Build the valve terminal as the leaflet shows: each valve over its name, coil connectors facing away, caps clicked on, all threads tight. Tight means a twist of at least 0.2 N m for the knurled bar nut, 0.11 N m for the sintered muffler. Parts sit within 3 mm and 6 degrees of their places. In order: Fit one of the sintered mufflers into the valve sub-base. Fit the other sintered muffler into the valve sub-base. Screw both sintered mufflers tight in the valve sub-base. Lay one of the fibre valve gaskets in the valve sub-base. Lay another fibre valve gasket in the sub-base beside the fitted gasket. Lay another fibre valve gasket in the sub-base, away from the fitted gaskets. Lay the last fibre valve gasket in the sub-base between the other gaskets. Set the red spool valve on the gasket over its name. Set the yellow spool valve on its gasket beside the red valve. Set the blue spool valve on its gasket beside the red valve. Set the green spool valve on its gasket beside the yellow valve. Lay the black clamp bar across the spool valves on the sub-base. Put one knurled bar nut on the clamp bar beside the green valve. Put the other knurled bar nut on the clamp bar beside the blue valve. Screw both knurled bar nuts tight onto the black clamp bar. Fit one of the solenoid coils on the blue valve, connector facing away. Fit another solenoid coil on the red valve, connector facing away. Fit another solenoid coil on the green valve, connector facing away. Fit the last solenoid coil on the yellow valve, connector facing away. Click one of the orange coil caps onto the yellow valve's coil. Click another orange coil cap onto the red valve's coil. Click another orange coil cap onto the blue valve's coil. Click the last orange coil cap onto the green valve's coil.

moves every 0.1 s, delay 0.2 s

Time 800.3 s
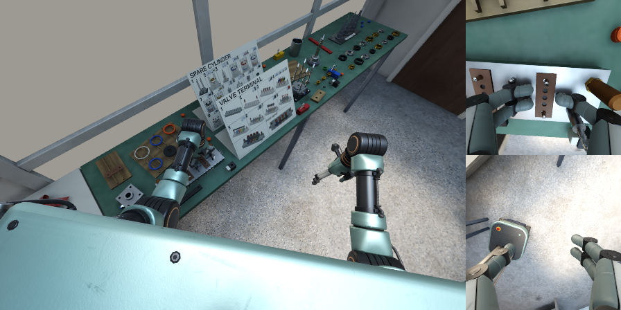C560 R585665319500600500598500519088t500447646i512552647m488552647e573624242 L459689352499600498575502566031t500525629i512477631m488477631e445622275

Lt500499500
L496491498500502500500
L490481498500505500500t500501500i500498500m500498500
L473482496500512500500t500502500
L453491494500520500500
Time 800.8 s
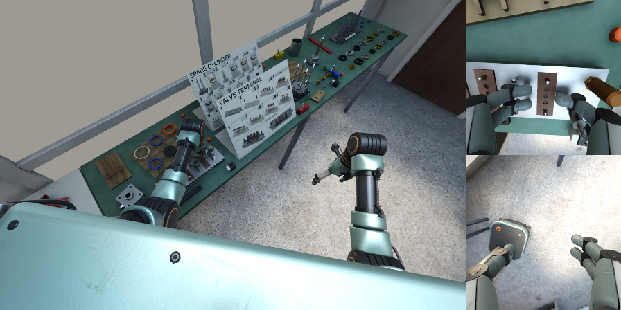C560 R585665319500600500598500519088t500447646i512552647m488552647e573624242 L458685351499600498577502563032t500525629i512476631m488476631e444623274

L441498493500526499500
L438499493500527499500
L439499492500527500500
L439499492500528500500
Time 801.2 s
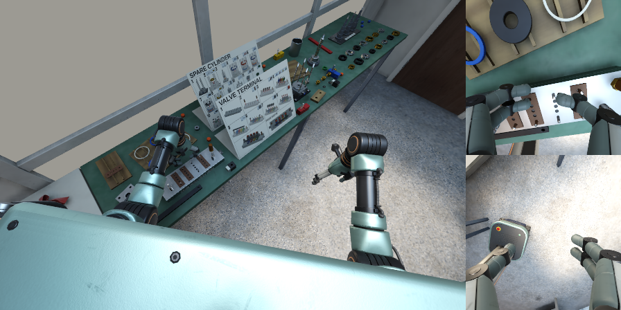C560 R585665319500600500598500519088t500447646i512552647m488552647e574624242 L436683349499600499594501534035t500526629i512475631m488475631e426624271

L441498493500527499500
L440498493500527500500
L441499492500527500500
L441499492500527500500
